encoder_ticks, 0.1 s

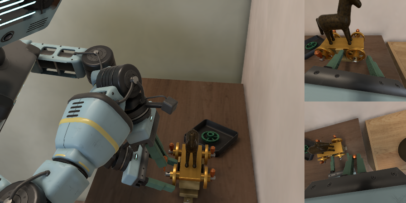R joints 127 45 -69 107 77 -103 -113, 560 -240 191, 42 -7 -91, -16 -99 0, 11. L joints 125 -13 -106 83 -150 86 89, 589 -154 69, 91 -3 -41, -15 -95 -27, 69. Torso joints 344. Base. Camera 523 -938 761, 2 86 -51, 100 -3 0
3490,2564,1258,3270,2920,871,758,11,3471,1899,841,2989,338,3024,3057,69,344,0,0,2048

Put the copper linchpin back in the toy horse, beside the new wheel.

3491,2564,1258,3270,2920,870,758,6,3472,1901,842,3006,338,3037,3063,69,344,0,0,2048
